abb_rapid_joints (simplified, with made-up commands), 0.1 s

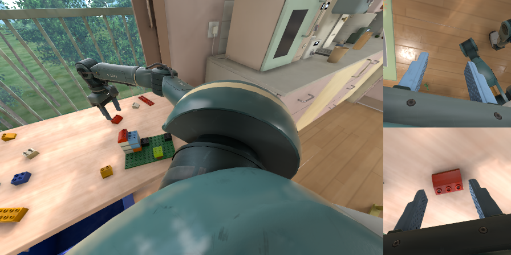R joints 78 46 -72 55 -102 94 2, 574 -418 51, 0 0 -100, -11 99 0, 62. L joints 123 47 -102 112 115 -93 22, 392 186 221, 0 0 -100, -66 -75 -1, 54. Torso joints 250. Base. Head -71 45. Camera 56 -77 440, 23 -67 -71, -95 -32 0
T_ROB_R: MoveAbsJ [78.4,46.0,-71.8,55.4,-102.3,93.7,1.6], v10, fine, tool0;
T_ROB_R: g_MoveTo 62.3;
T_ROB_L: MoveAbsJ [123.1,47.4,-102.4,112.3,114.7,-93.3,22.0], v10, fine, tool0;
T_ROB_L: g_MoveTo 54.4;
Set_torso [249.8];
Set_base [0.0,0.0,0.0];
Set_head [-71.1,44.9];

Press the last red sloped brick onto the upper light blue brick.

T_ROB_R: MoveAbsJ [78.0,45.9,-71.9,55.3,-102.3,93.2,1.5], v20, fine, tool0;
Set_base [0.1,0.1,0.0];
